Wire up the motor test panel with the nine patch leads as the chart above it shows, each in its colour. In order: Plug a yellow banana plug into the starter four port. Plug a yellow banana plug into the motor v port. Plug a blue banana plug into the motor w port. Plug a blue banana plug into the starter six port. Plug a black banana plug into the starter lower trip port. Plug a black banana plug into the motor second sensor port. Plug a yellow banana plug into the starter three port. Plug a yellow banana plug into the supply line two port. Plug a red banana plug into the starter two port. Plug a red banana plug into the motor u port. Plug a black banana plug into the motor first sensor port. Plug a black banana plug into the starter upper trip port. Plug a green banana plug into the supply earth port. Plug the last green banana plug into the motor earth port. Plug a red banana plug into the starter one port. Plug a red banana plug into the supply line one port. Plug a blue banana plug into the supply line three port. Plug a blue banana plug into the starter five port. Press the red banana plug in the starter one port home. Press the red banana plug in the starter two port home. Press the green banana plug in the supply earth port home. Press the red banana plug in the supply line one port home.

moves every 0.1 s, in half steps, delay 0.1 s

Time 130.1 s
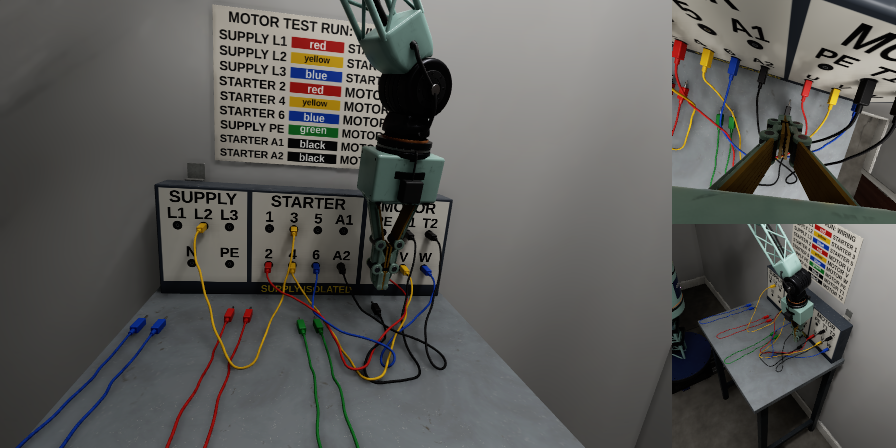C514 R525558400497599514597499525000e455393341

R502502516498504501500
R503534512
R503562507
R502568504
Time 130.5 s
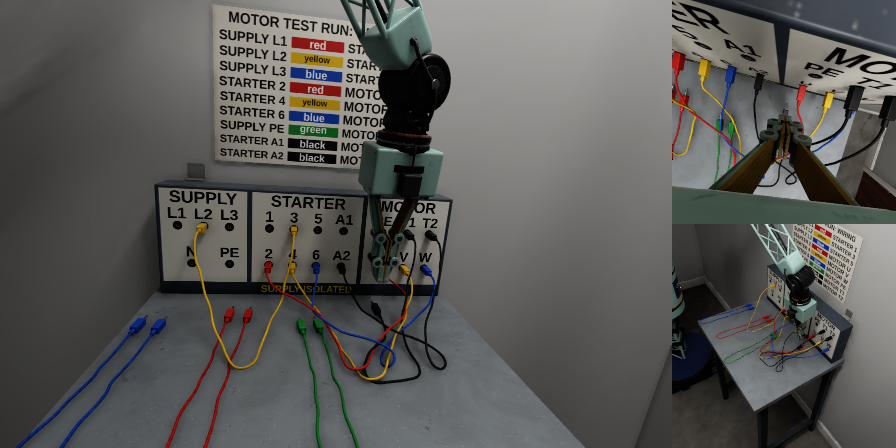C514 R525563403497599513597500523000e457398344

R500556500
R500538500502500499521
R499522498
R499514498
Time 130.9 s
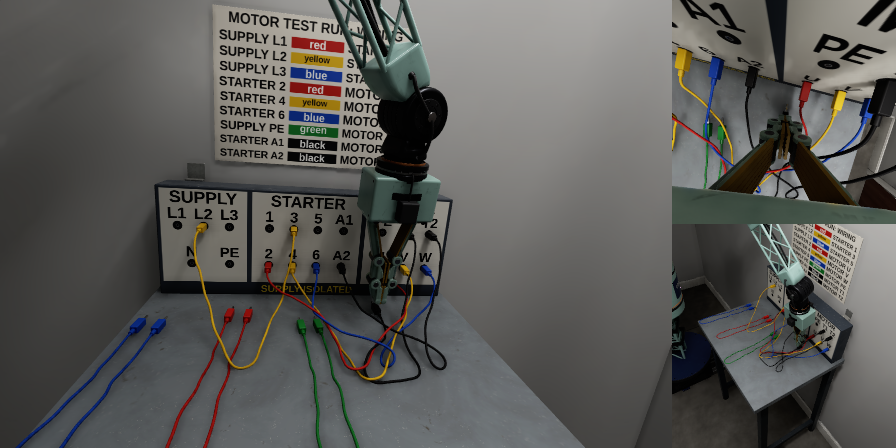C514 R525572403497599513597500523007e460403345

R500506500
hold
hold
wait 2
R500508500500502500500
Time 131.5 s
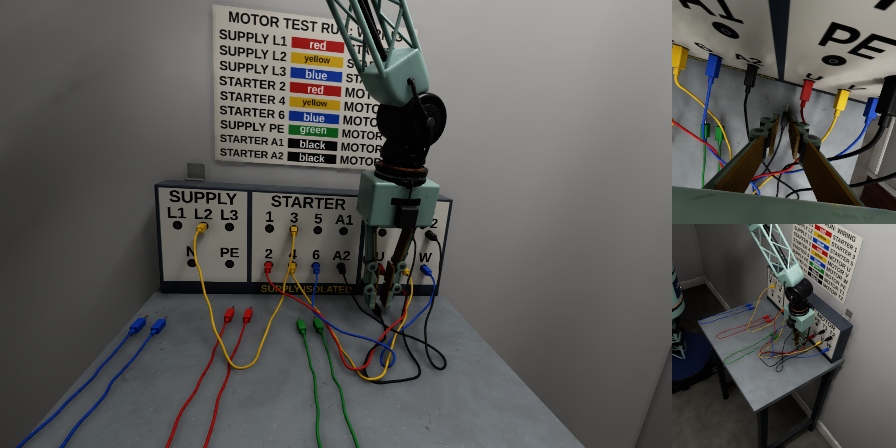C514 R525572403497599514597500523021e460404345

R500516500500504500500
R501522502500504500500
R501520502
R500514500
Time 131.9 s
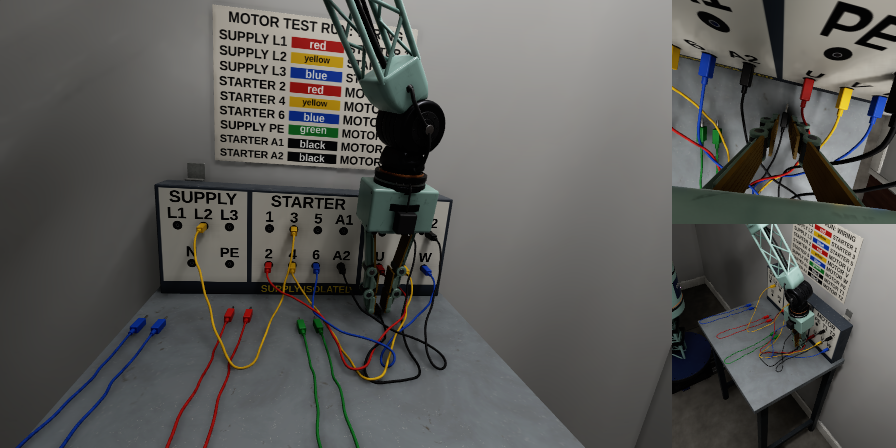C514 R525576403497599514598500521021e461406346

R500510500
hold
hold
R500502500500502500490
R500502500500500500490
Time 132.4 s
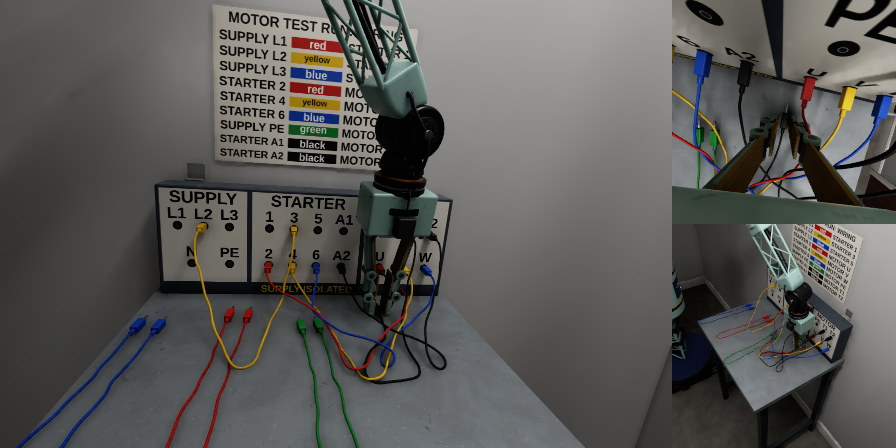C514 R525577403497599513598500521021e461407346

R500502500500500500490
hold
hold
hold
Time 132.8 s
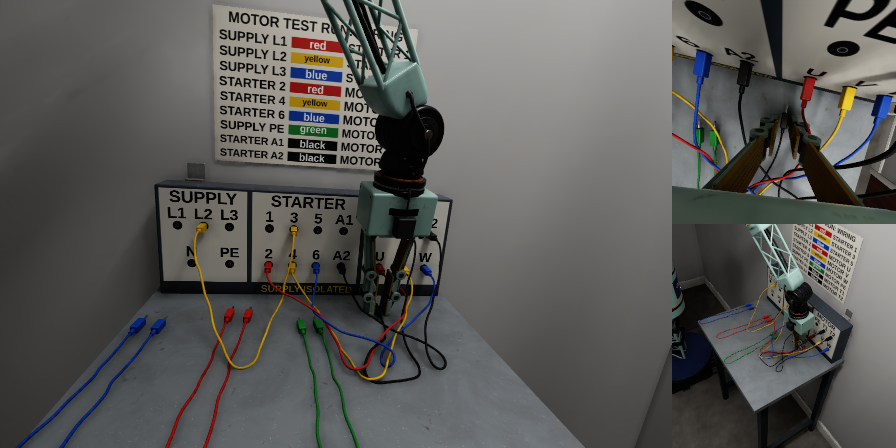C514 R525577403497599513598500521016e461407346

R500502500500500500487
hold
hold
hold
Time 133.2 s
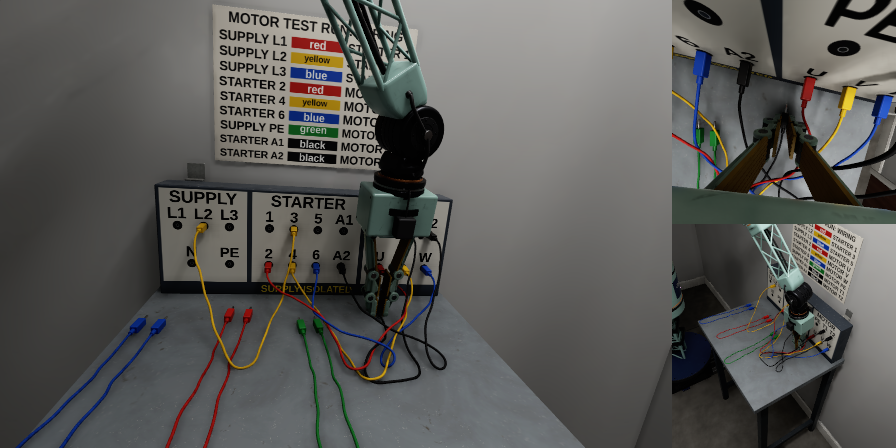C514 R525577403497599513598500521012e461407346

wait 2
R490494502
R480486504
R480466504
R490448502
R496420502499502503500
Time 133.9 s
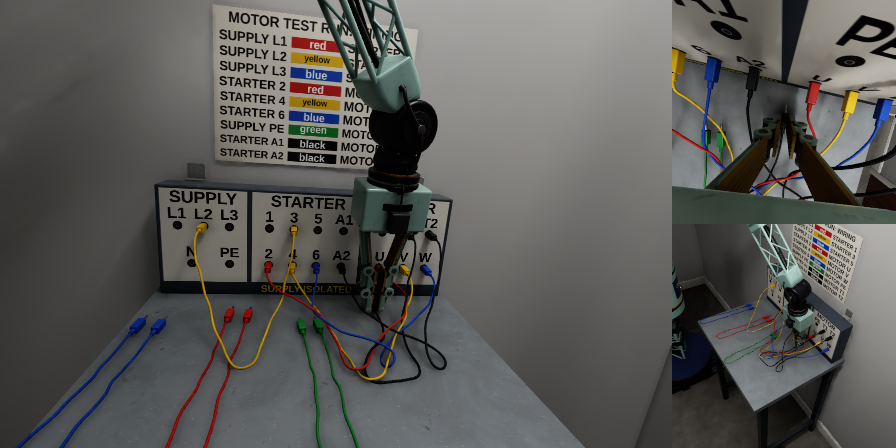C514 R522573403498599514598499520012e457401346

R496402502499504503500
R483400500499508503500
R464414502500510500500
R446428505498508501500
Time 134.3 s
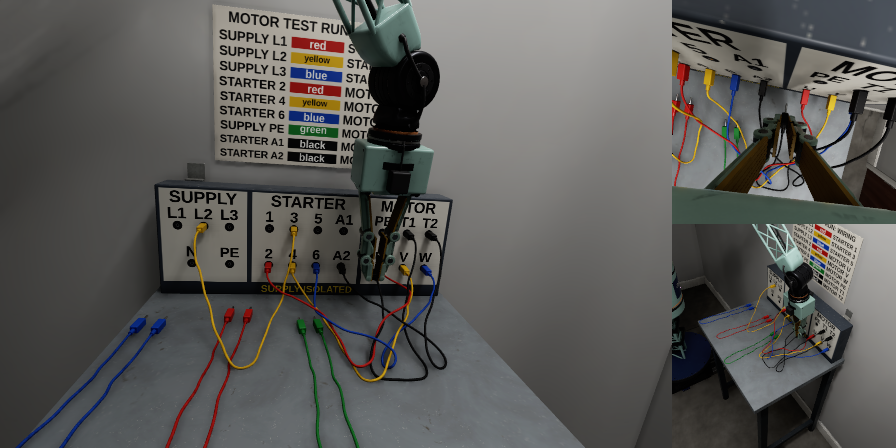C514 R520554404498599514599500516012e450387342

R439436510498506501500
R451454513499504503500
R467474515
R484490515
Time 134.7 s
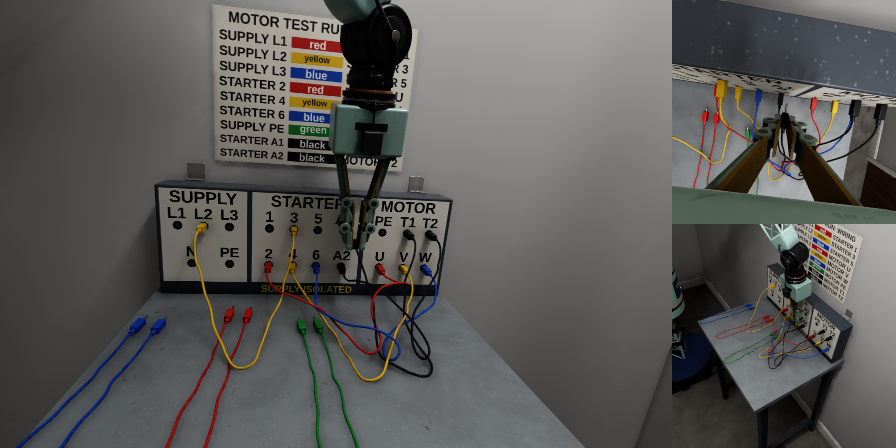C514 R509542406500599514599498512012e440377342

R492496512
hold
hold
hold
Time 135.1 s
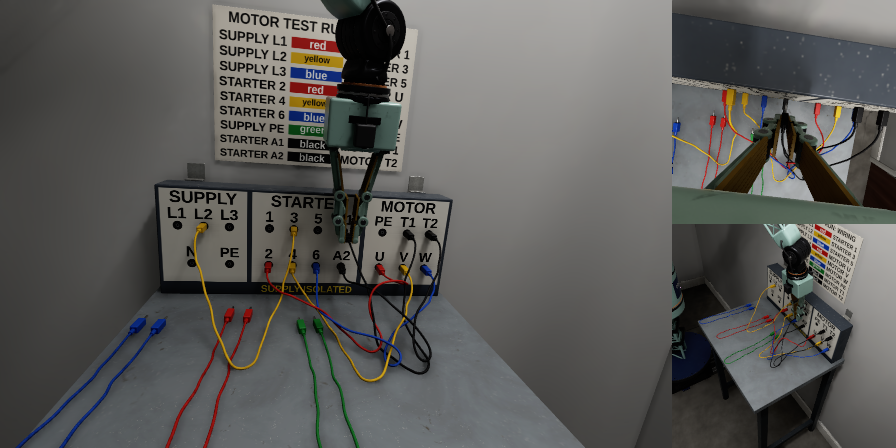C514 R507541408498599514599500512012e440378342

hold
hold
R499500507
R499500513
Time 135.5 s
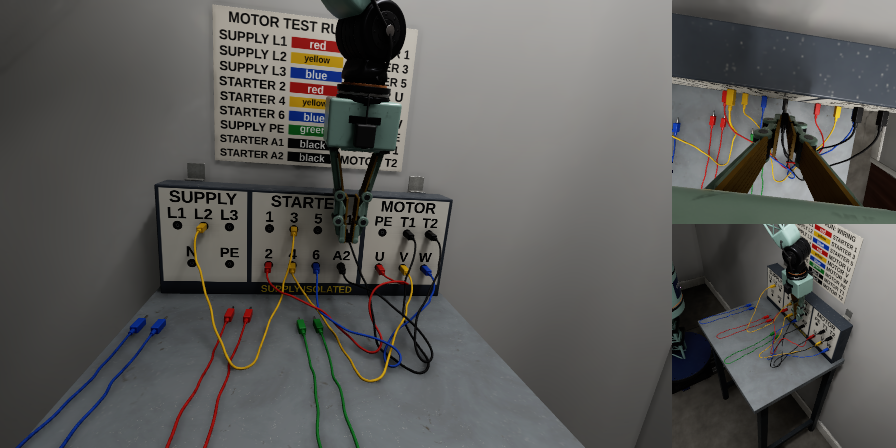C514 R507541408498599514599500512012e440378342

R499500518
R499500518502500499500
R497500519
R496500517
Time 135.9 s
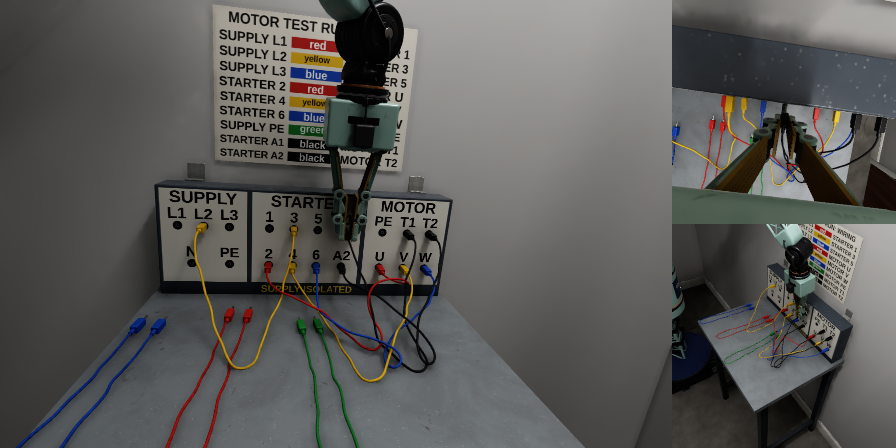C514 R507541412498599514599500512012e440379344

R499500518
R497500520
R499500518
R498500516
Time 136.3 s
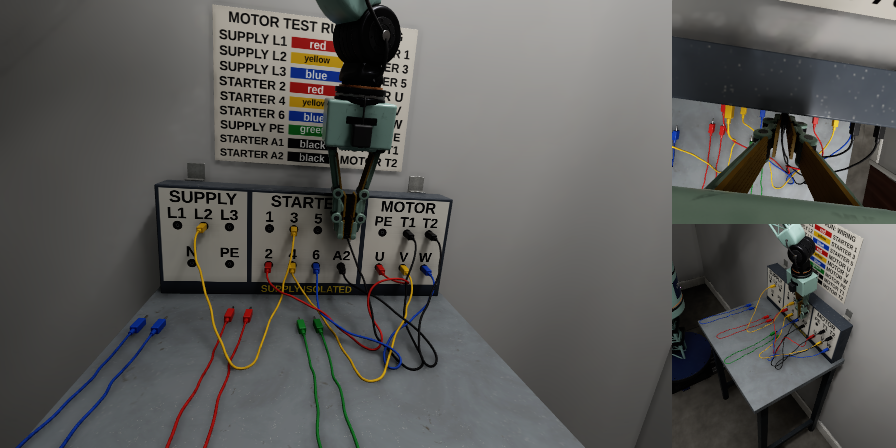C514 R507541414499599514599500512012e439380346

R499500509
R502500499
hold
R500500496
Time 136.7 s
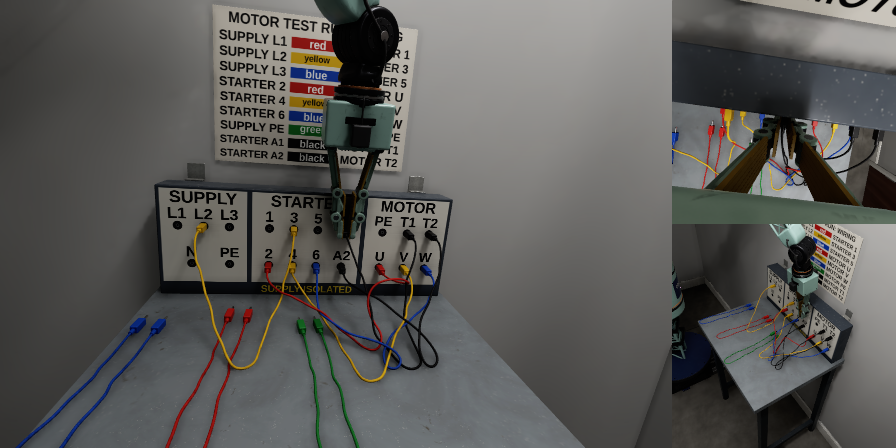C514 R506541415499599515599499512012e439379346

hold
hold
R499500498501500502510
hold
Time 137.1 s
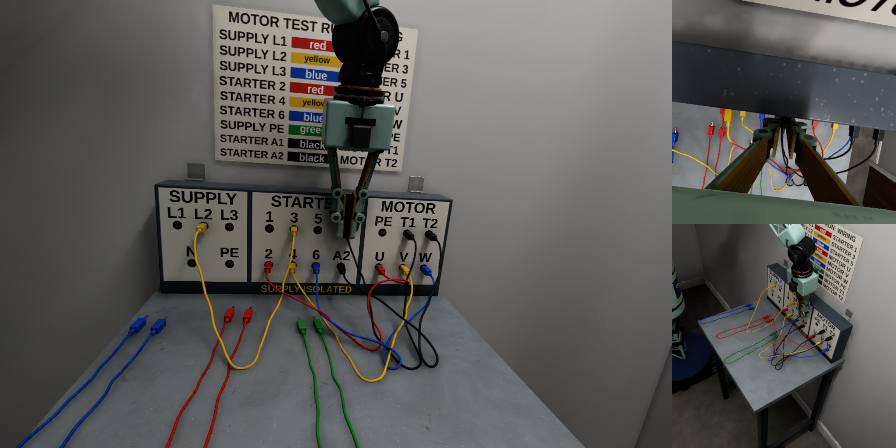C514 R506541415499599515599500512012e439379346

R501500497498500501500
hold
R501490497
R500470494
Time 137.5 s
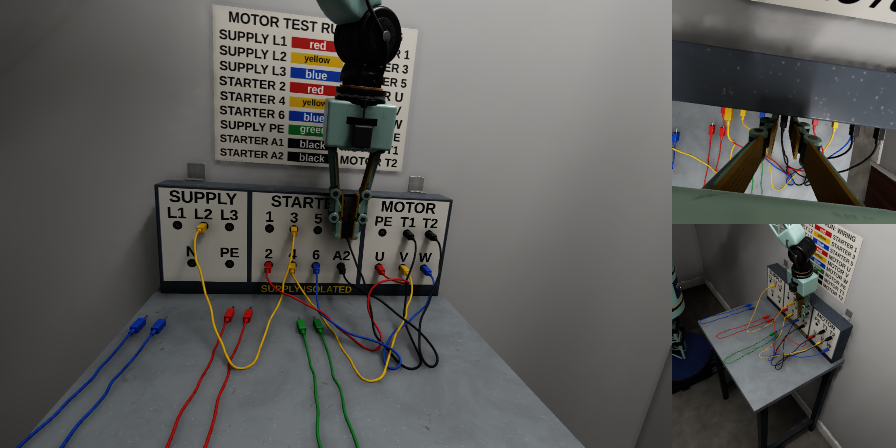C514 R507541414498599515599500512022e439379346

R498458486500500500490
R498460473
R494484448498498501500
R490512422496494500500
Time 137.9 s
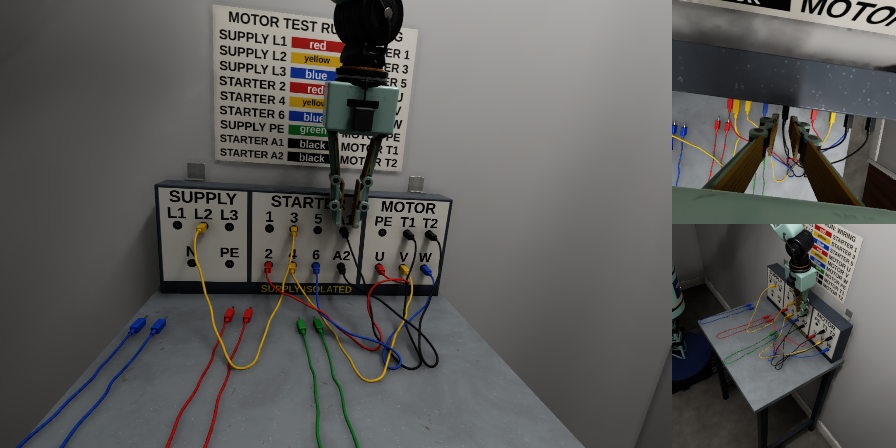C514 R506534409498599514599500512022e437373341

R490536405491492499500
R489550399488492498500
R488558401487492499500
R487564404487492499500
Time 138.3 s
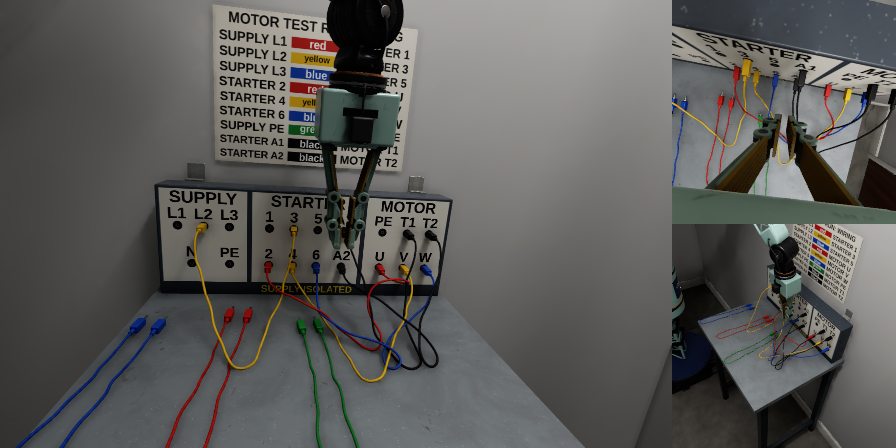C514 R504543389499600510598499518012e439372335

R489572409487494499500
R490582418489496500500
R492586432
R495588450
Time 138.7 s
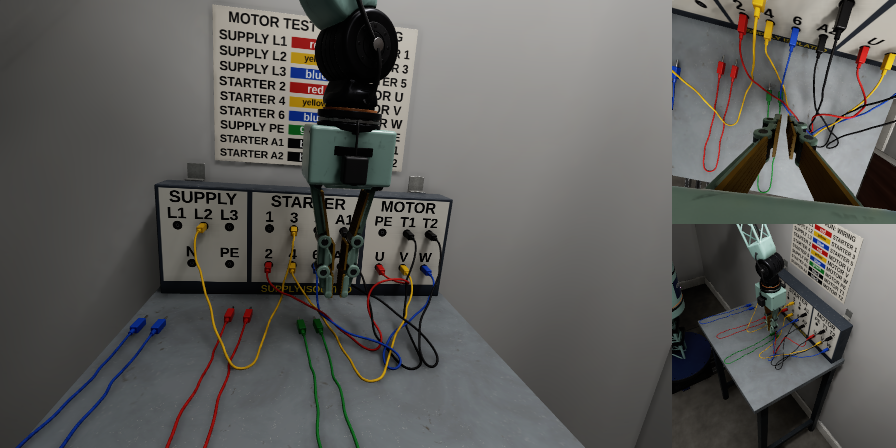C514 R502559372499600505598500521012e446377332

R495576467
R498556484
R499534492
R500520500
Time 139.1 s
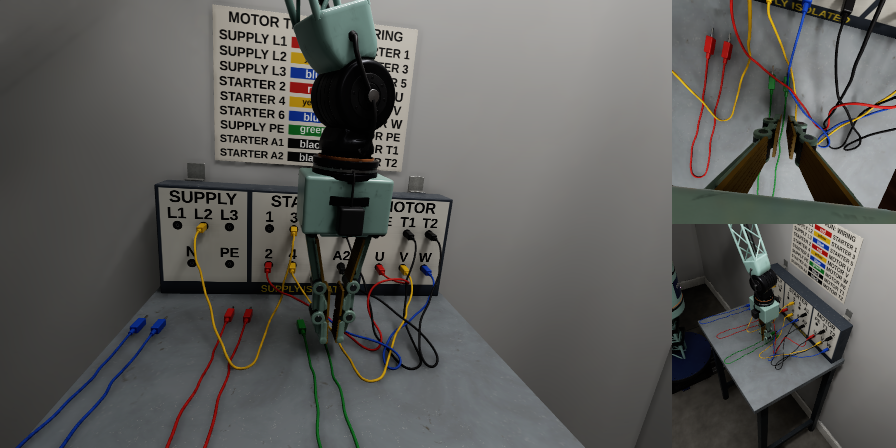C514 R501571367499600504598500521012e452384333

R500512500
hold
hold
hold
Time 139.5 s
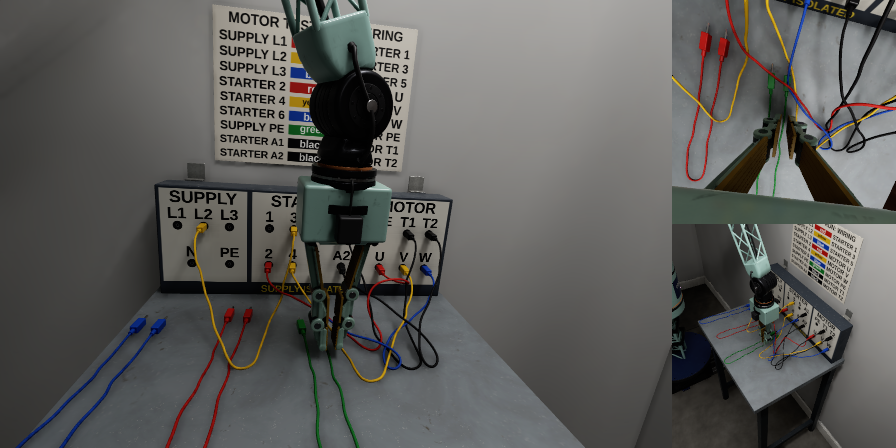C514 R501573367499600503598500521012e453385334

hold
R500508500
R500516500
R500522500
R500518500
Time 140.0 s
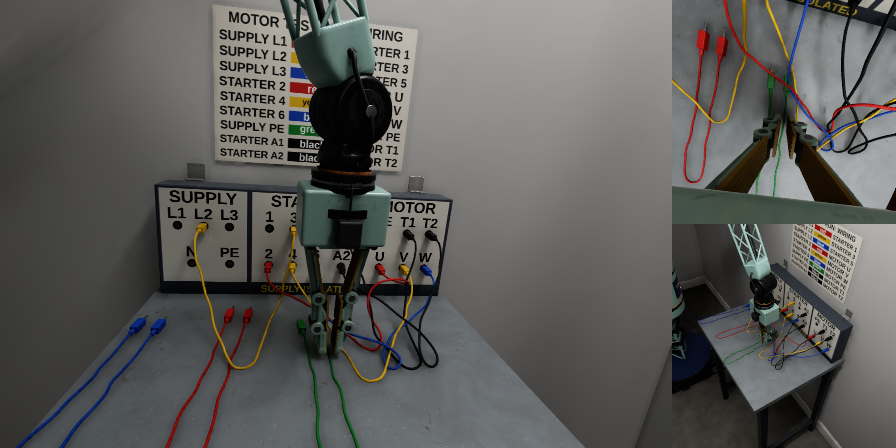C514 R501575367499600503598500521012e454387335

R500514500
R500510500
hold
hold
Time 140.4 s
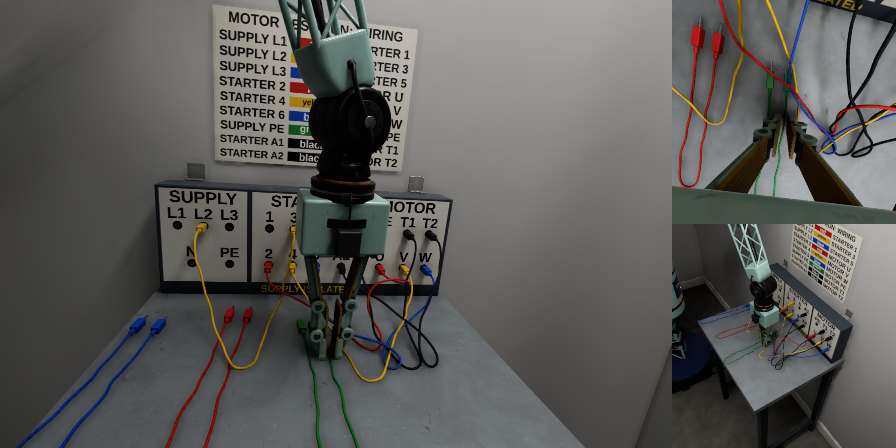C514 R501577367499600503598500521012e455388335

R500502500500500500488
hold
hold
hold
hold
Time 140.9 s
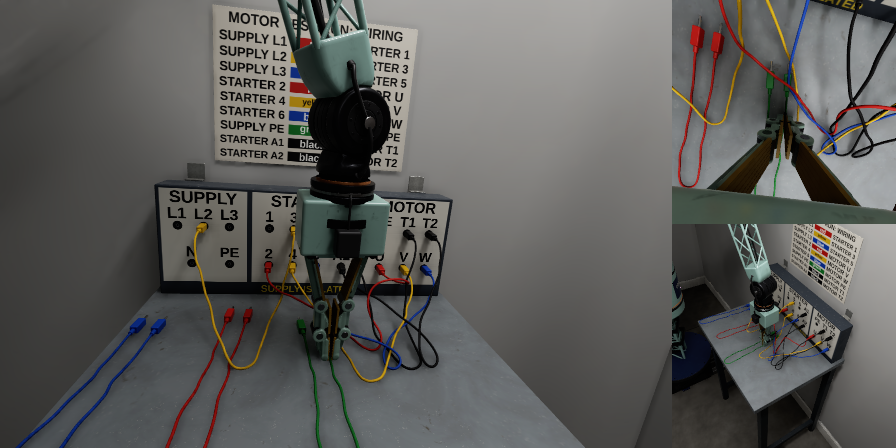C514 R501578367499600503598500521003e455389336

hold
R501498493
R505492481
R507492465
R509494453
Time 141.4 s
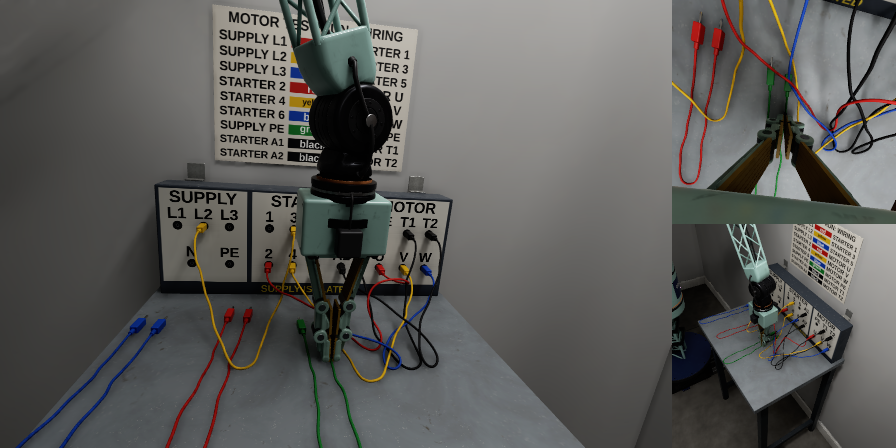C514 R502576364499600503598500521003e456387333

R512500450
R512500450
R509502459
R507504474
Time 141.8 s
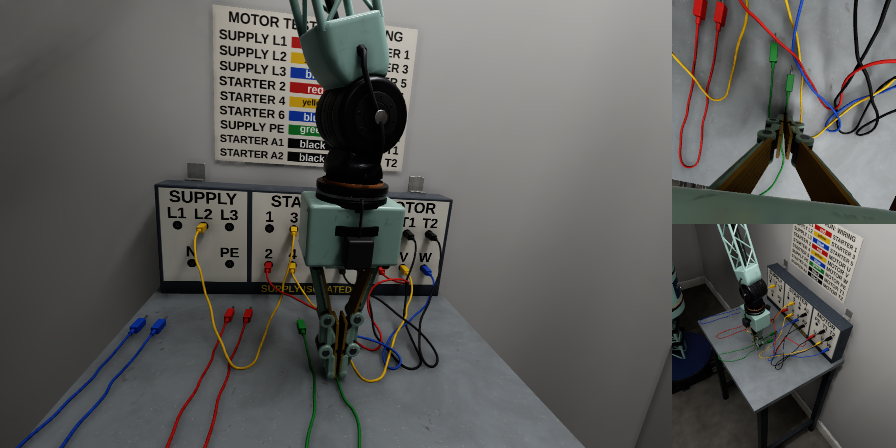C514 R504577354499600504598500521003e459386326

R504504488
hold
hold
hold
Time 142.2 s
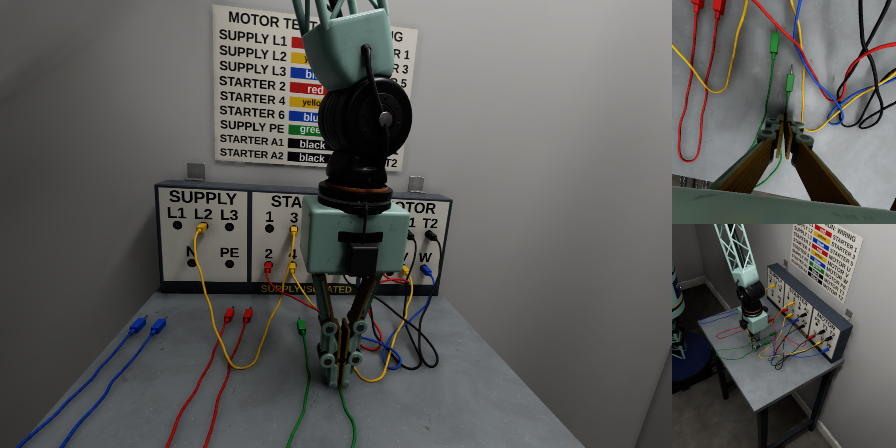C514 R504577352499600503598500521003e459387326

R500500500500500500510
R500500500500500500509
hold
hold
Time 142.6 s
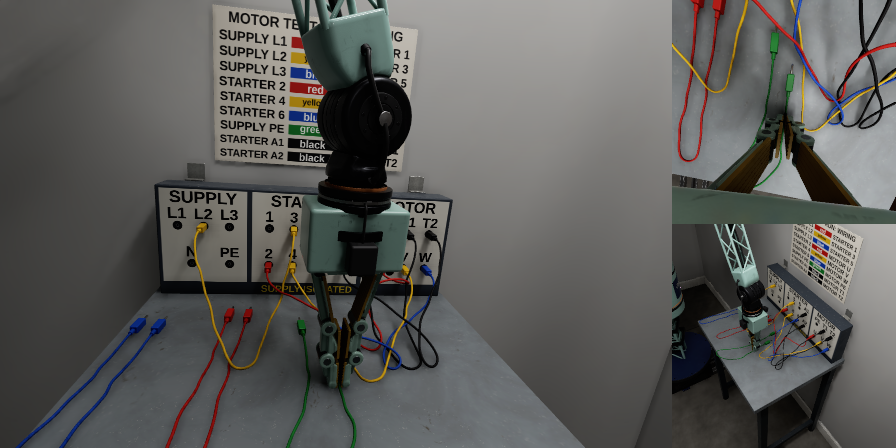C514 R504577352499600503598500521012e459387326

hold
hold
R500490500
R500472496
R500444496
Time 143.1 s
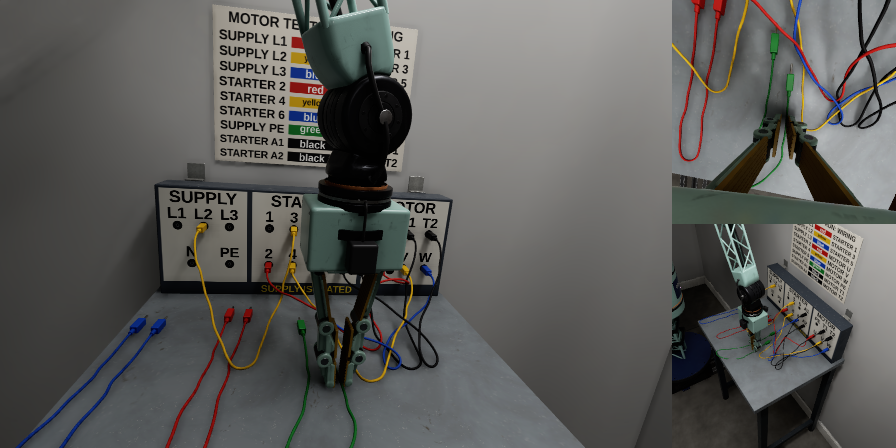C514 R504575352499600503598500521012e458385325

R500418496
R500404500500500500509
R500402500501498502500
R495420504
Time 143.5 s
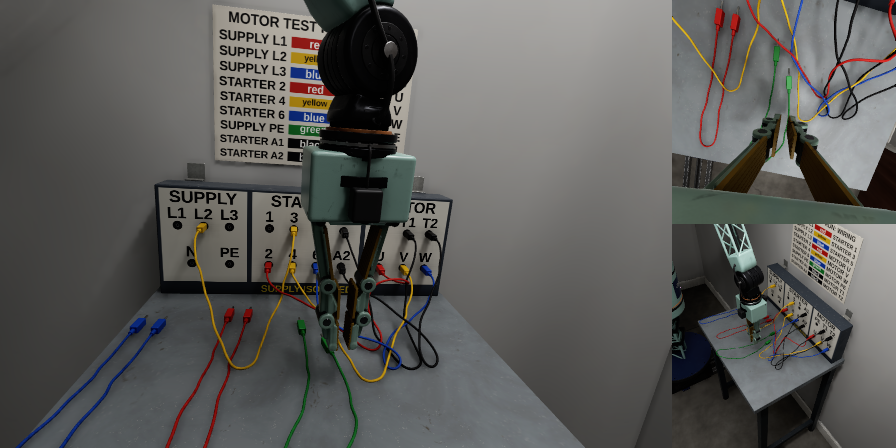C514 R504557352500600504598499521021e449372320

R490446513503498503500
R479484528503498503500
R467520546505496502500
R457548559508494503500
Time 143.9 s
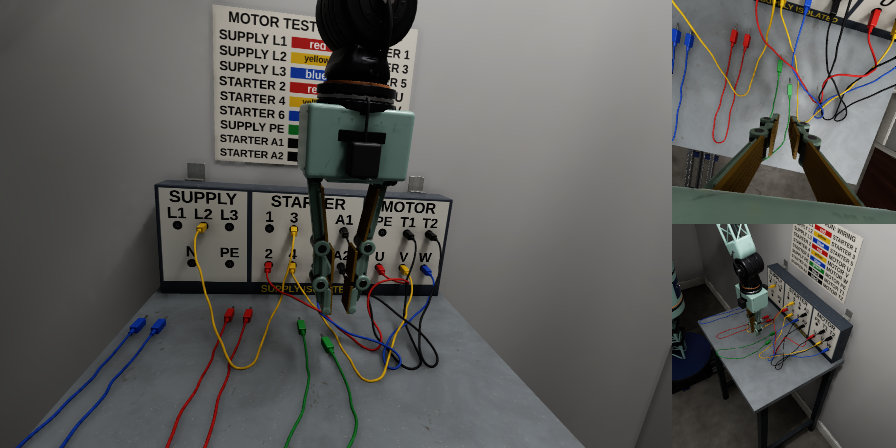C514 R501551357499600507597500523021e444368321

R451562565510492503500
R452570563510494503500
R454570562510496503500
R462562550507496501500
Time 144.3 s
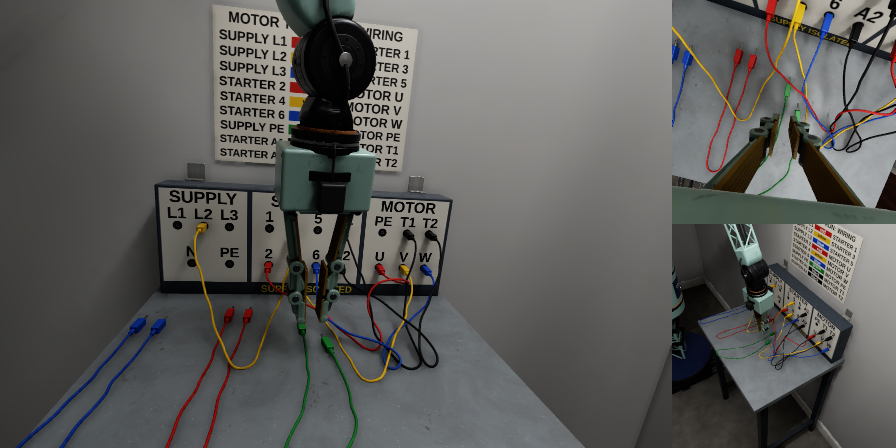C514 R491565370497599511596500527021e447376331

R475548534
R487532527
R499520529
R505510535
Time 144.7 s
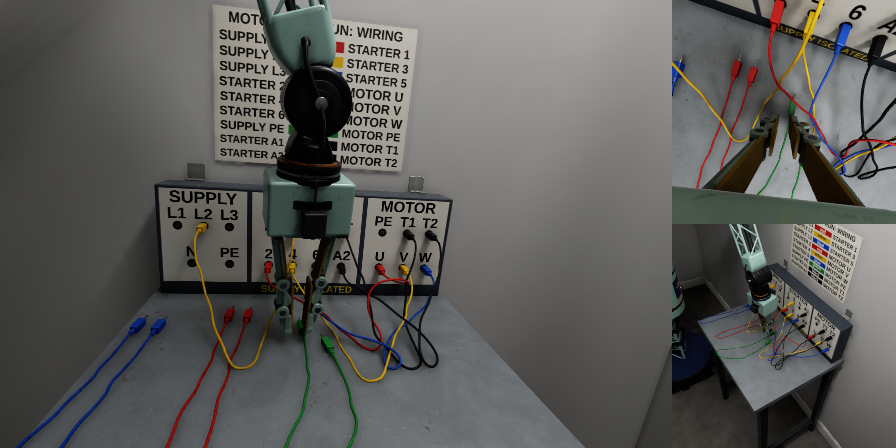C514 R488573377497599513596500528021e448382337

R508504536
R508500529
R504500520
R504500509
